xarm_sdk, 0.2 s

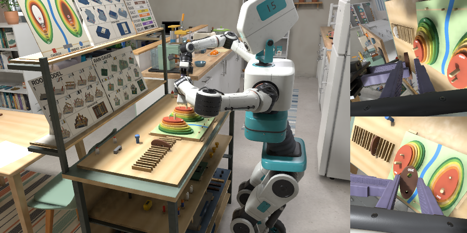R 482 -23 1054, 1 48 -88, 21 -86 -46, 40. L 446 23 1063, 21 -84 -50, 3 52 -85, 26. Base. Camera 8 1482 1574, 30 -88 -38, -95 -31 -4
right.set_servo_cartesian([481.6, -22.7, 1054.4, -152.2, -6.6, 10.4])
right.set_gripper_position(263)
left.set_servo_cartesian([445.8, 22.6, 1063.1, -120.3, 7.9, -170.5])
left.set_gripper_position(175)
base.move(0.0, 0.0, 0.0)

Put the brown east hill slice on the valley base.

right.set_servo_cartesian([482.8, -32.2, 1049.1, -159.0, -13.2, 31.0])
right.set_gripper_position(3)
left.set_servo_cartesian([444.8, 53.9, 1059.0, -125.9, 9.7, -171.1])
base.move(0.1, 0.0, 0.0)
